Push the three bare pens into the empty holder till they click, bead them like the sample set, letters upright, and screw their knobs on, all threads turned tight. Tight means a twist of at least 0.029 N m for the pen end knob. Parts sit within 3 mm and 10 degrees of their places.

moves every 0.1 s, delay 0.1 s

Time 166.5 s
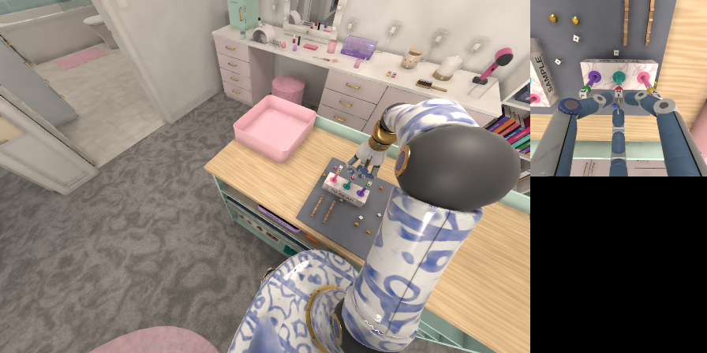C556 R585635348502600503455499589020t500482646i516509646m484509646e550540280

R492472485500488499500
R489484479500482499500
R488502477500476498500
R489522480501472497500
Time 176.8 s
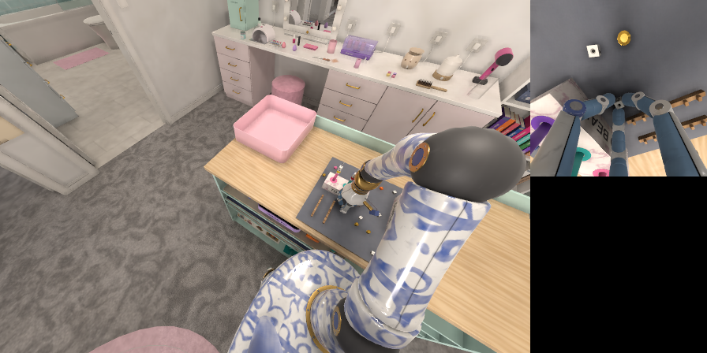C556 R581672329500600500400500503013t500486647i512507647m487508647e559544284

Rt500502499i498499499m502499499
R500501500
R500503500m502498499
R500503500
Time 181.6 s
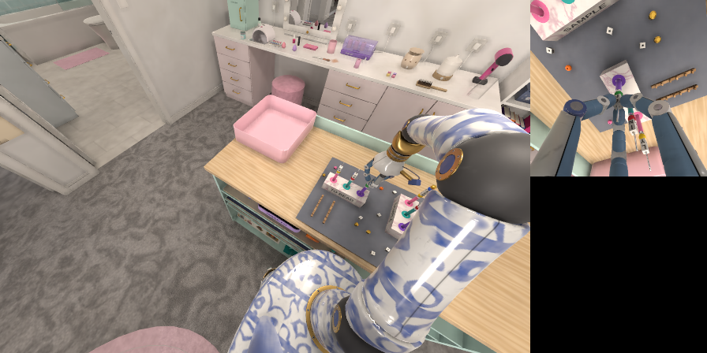C556 R598640340500600501400500501010t500487646i510506646m488508646e561540276

Rt500498500i501501500m499501500
Rt500498500i502501500m498501500
Rt500497500i503502500m498501500
Rt500494500i506503500m495502500
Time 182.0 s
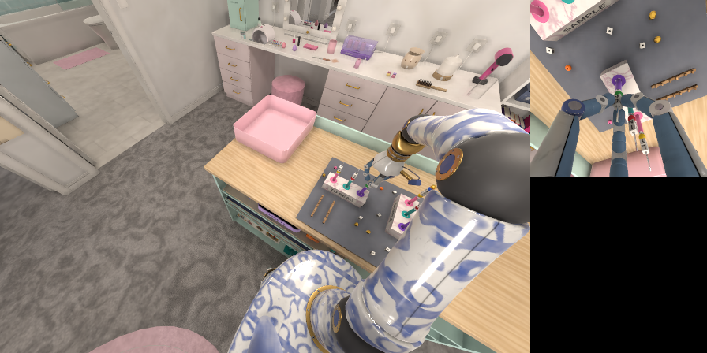C556 R598640340500600501400500501013t500485647i511506646m486509647e561540276

Rt500493500i507504501m495502500
Ri506504501
hold
Ri502501500
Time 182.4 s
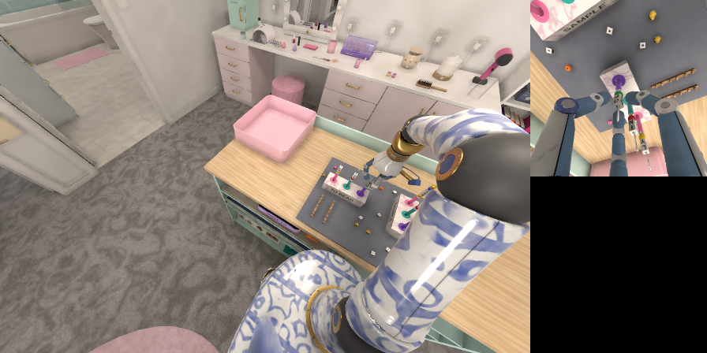C556 R598640340500600501400500501026t500478647i517510646m482511647e561540276

hold
Ri501500500
R500495500
R500490499
R499483497500502500500
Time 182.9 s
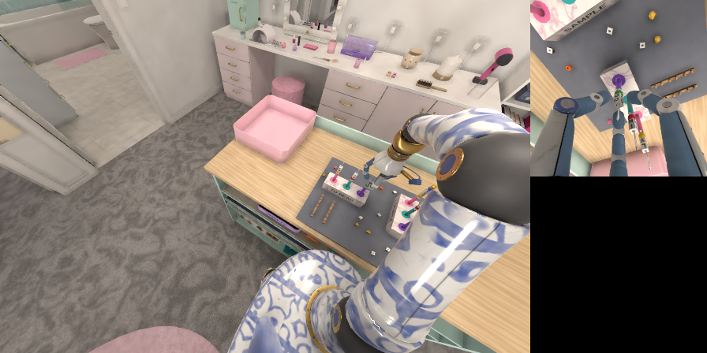C556 R598638339500600501400500501028t500477647i519511647m481511647e561540276

R499478495500504500500
R499476488500510500500
R498479480500517500500
R497489472500525500500
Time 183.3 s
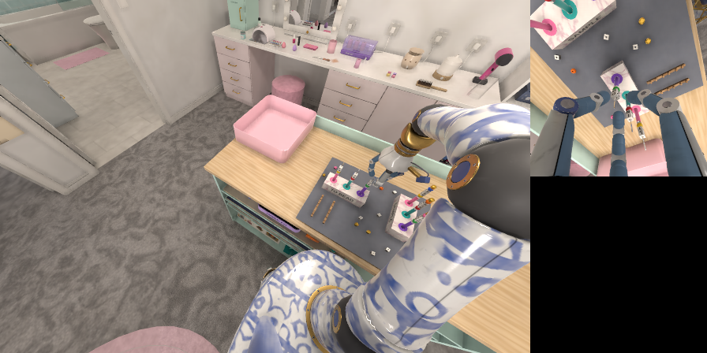C556 R597630336501600501401500511029t500477647i519511647m481511647e559537271

R496501468500530501500
R496514470500534501500
R497524475500536501500
R498534483499537500500
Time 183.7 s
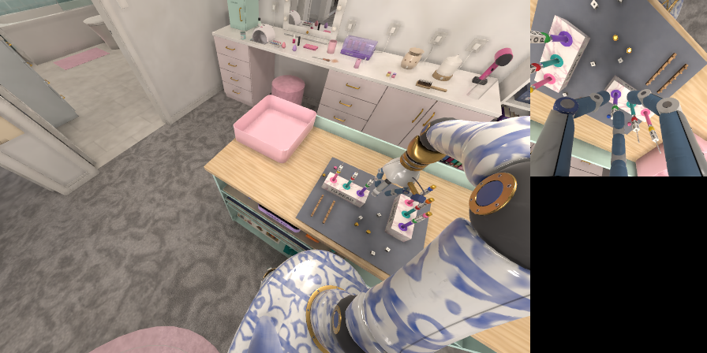C556 R596630325500600501412500548029t500477647i519511647m481511647e556533262

R499541488499538500500e499506517
R499545491500538500500
R499545492500537500500
R500540493500532500500
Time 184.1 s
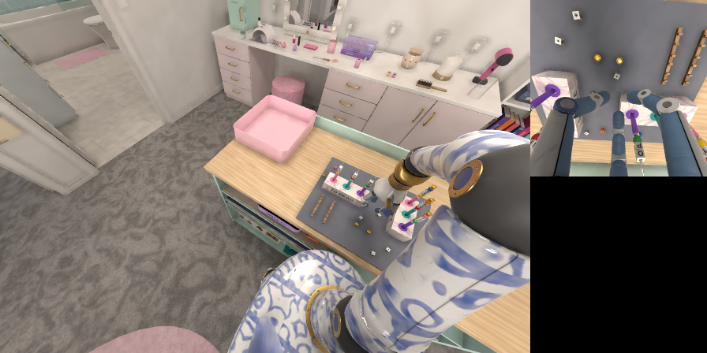C556 R595649318500600500456500590029t500477647i519511647m481511647e556535267

R500533495500526500500
R500523496500519500500
R500515498500512500500
R500507499501506500500
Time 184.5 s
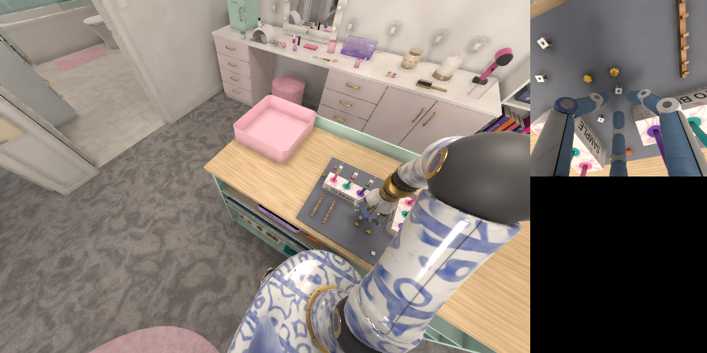C556 R595662316500600500490500600029t500477647i519511647m481511647e558539276

hold
hold
hold
R500503500
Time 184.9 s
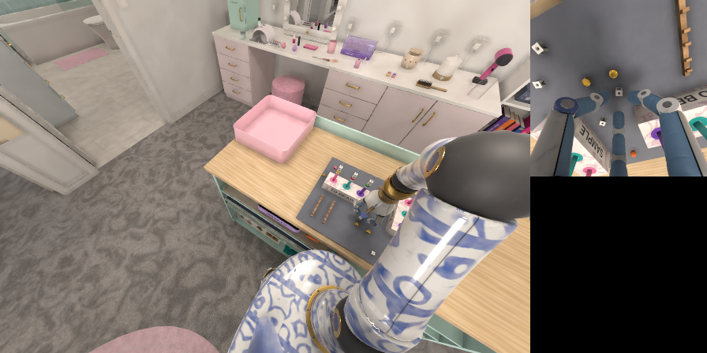C556 R595663316500600500493500600029t500477647i519511647m481511647e558539277

R500507500
R500512501
R500514501
R500514501
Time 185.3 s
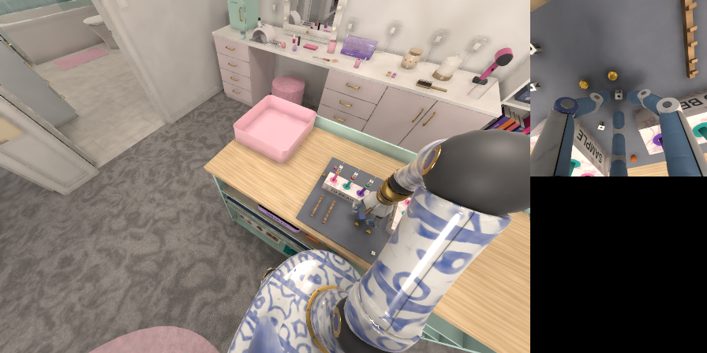C556 R595666316500600500493500600029t500477647i519511647m481511647e559541279

R500512500
R500509500
R500505500
hold
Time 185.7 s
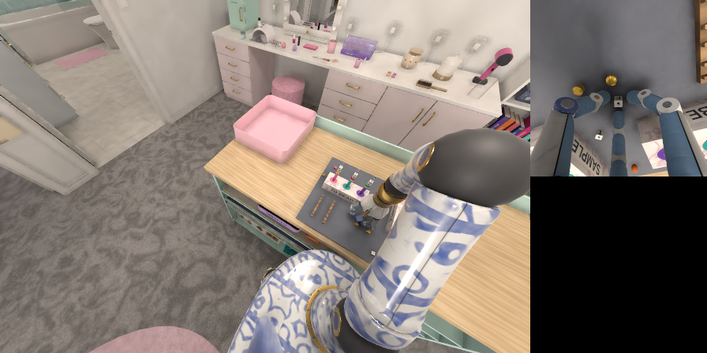C556 R595672317500600500493500600029t500477647i519511647m481511647e561543282

hold
R500500500
hold
Rt500503500i497499500m503498500
Rt500505500i496498500m505497500
Rt500505500i496497500
Rt500505500i496497500m505497500
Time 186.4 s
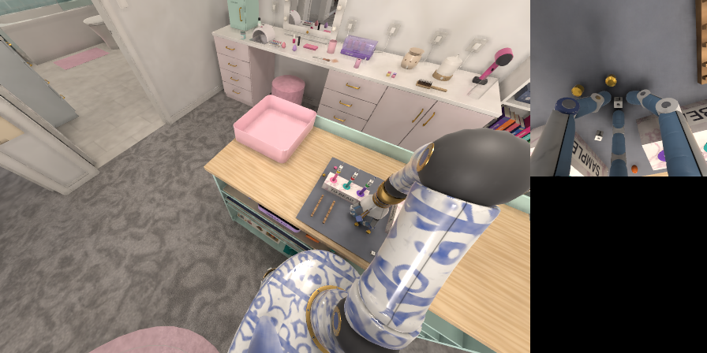C556 R595672317500600500493500600026t500479647i518511647m482510647e561543282

Rt500505500i495497500m505497500
Rt500505500i495498500m505497500
Rt500505500i495498500m505497500
Rt500502499i498499499m502499499
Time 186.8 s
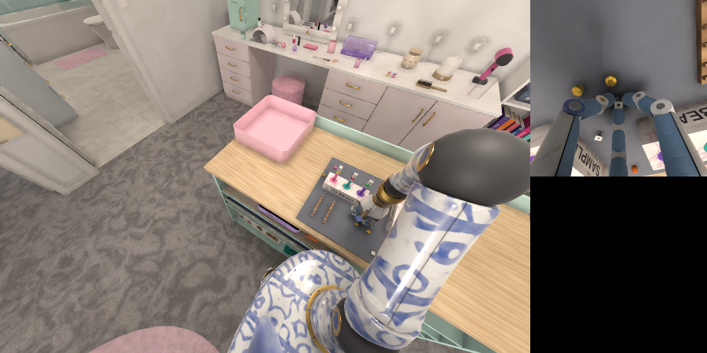C556 R595672317500600500493500600013t500486647i513507647m488507647e561543282

hold
R500502500m502499498
R500503500
R500503500i498498499
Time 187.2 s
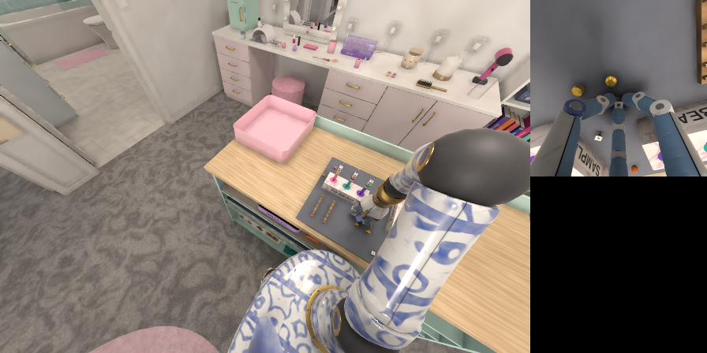C556 R595672317500600500493500600012t500486647i513508647m489507647e561543283

hold
hold
R499498500499499500500t500504498i495496497m505497497
R498494501t500505498i493495497m507496497
R495485503500498500500i493495496
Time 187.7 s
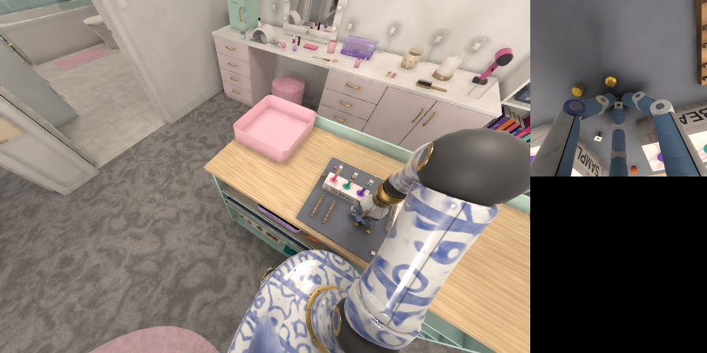C556 R595672317500600500492500600011t500486646i512507647m489506646e561544283

R490477506500497500500t500505498
R483469511500495499500m506497497
R478463515500493499500
R474460517500492500500
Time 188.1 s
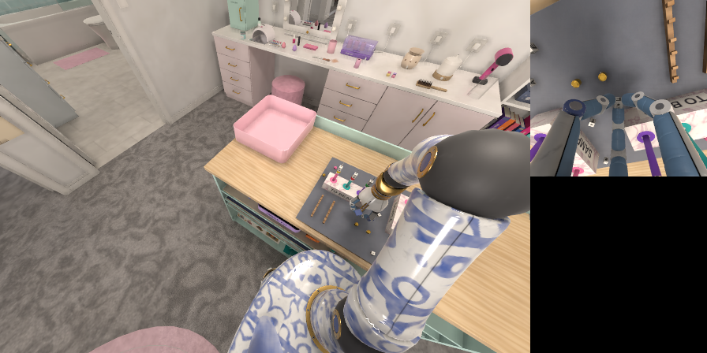C556 R590661320501600500487500599010t500486647i512507646m490506646e556539277

R472459519500492500500
R473459521500491500500
R476461524500491500500
R481465530500491500500
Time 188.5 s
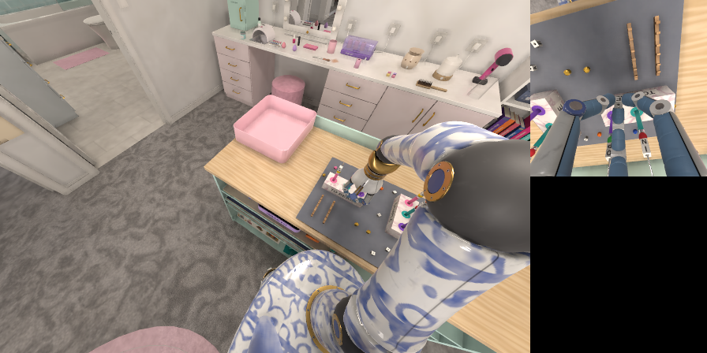C556 R578644328501600500474500597010t500486647i512507646m490505646e550534268

R487468535500491500500e493504510
R493472541500491500500
R497475544501491500500
R500481541501492501500
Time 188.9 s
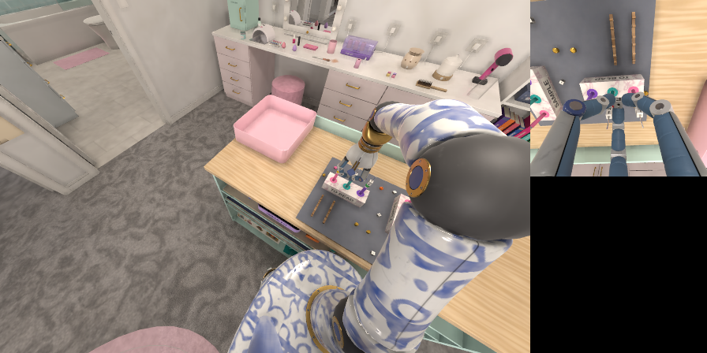C556 R573630344502600501462500592010t500486647i512507646m490505646e547536271

R501487533500494500500
R501493522500496500500
R501498513501498500500
R501501505
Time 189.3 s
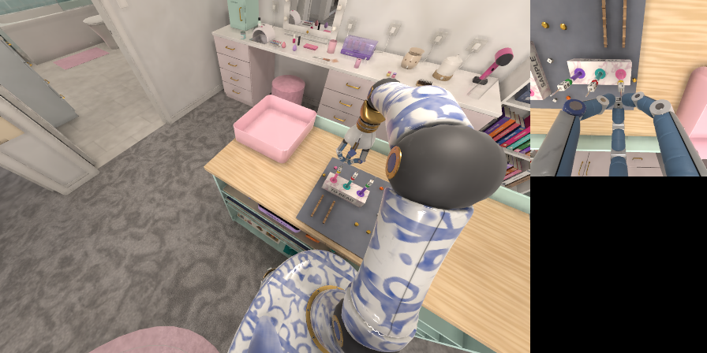C556 R573626355501600500455500589010t500486647i512507646m490505646e548540280

hold
R500501500
hold
hold
R500502500500499500500
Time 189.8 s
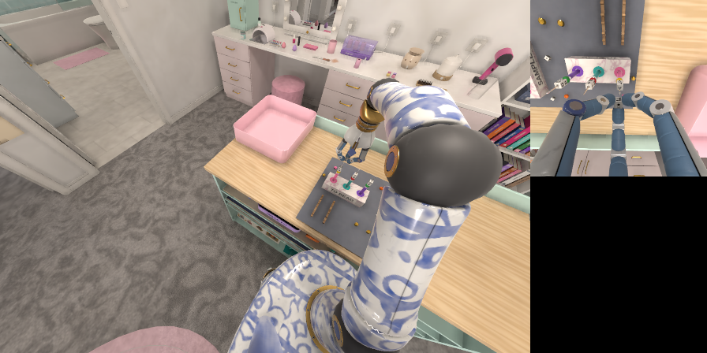C556 R573626356501600501454499589010t500486647i512507646m490505646e548541281

R499503500500498500500
R499505500500497500500
R499507500500497500500
R499507500500497500500
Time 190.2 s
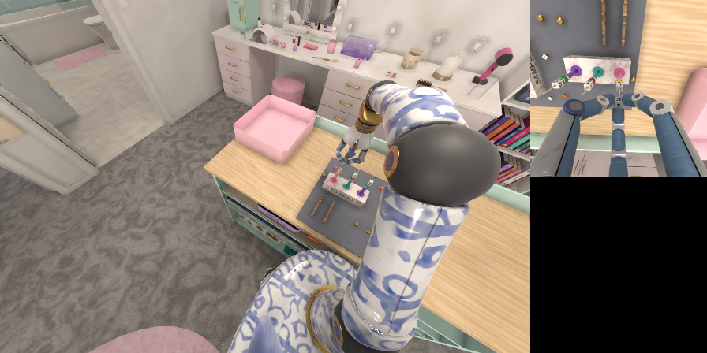C556 R573628357501600501452499588010t500486647i512507646m490505646e548541282

R500507500t500506497i494494496m506498497
R500508500
R500509500
R500511500
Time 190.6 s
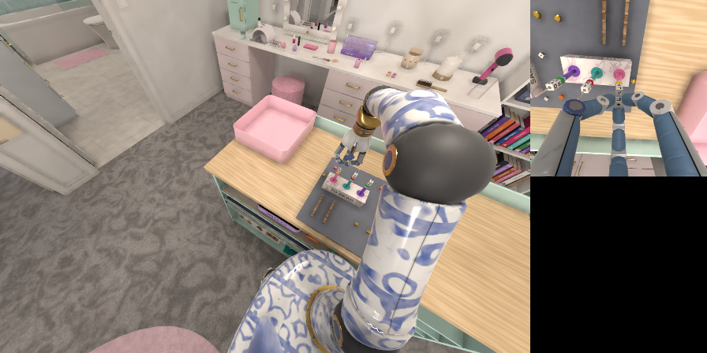C556 R573631357501600501450499587010t500487646i513506646m490506646e548542282

R500513500
R500512500
R500509500
hold
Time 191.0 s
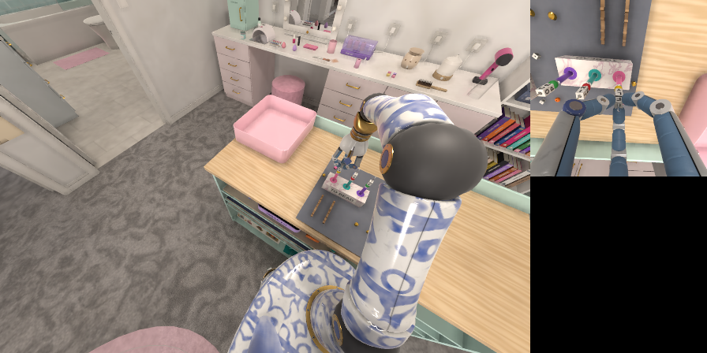C556 R573636357501600501450499587010t500487646i513506646m490506646e548543284

R500501500
hold
Ri493496497m504497498
Rt500504498i495497497m503498498
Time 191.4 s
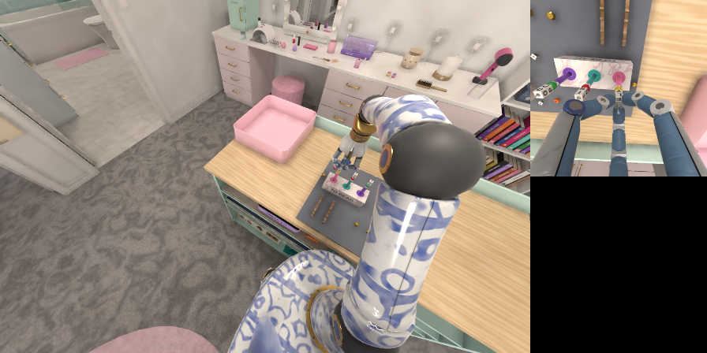C556 R573637357501600501450499587010t500487646i513506646m490506646e548543284

Rt500501499i498499499m501499499
Rt500499500i501500500m500501500
Rt500499500i501500500m499501500
Rt500498500i502501500m499501500
